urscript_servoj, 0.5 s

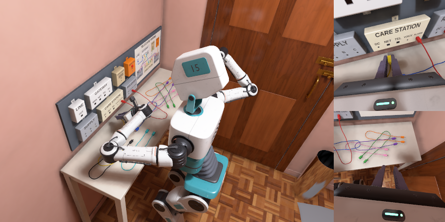R joints 97 133 -50 125 -71 99 12, 201 -530 230, 48 -13 -87, -26 -96 0, 31. L joints 83 23 -82 121 -146 95 84, 525 19 120, 79 -10 -61, -12 -99 1, 14. Torso joints 247. Base. Camera -147 877 1117, 29 -70 -66, -90 -43 6
servoj([1.6896, 2.3292, -0.8676, 2.1900, -1.2435, 1.7337, 0.2039]) # right
rq_move(194) # right
servoj([1.4411, 0.3969, -1.4266, 2.1141, -2.5493, 1.6603, 1.4695]) # left
rq_move(227) # left
set_torso([0.247])
set_base([0.000, 0.000, 0.0000])

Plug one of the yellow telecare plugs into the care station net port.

servoj([1.6910, 2.3298, -0.8694, 2.1899, -1.2435, 1.7328, 0.2028]) # right
servoj([1.5752, 0.2665, -1.5343, 1.9340, -2.4685, 1.6827, 1.6137]) # left
rq_move(255) # left
set_base([0.000, 0.000, 0.0004])
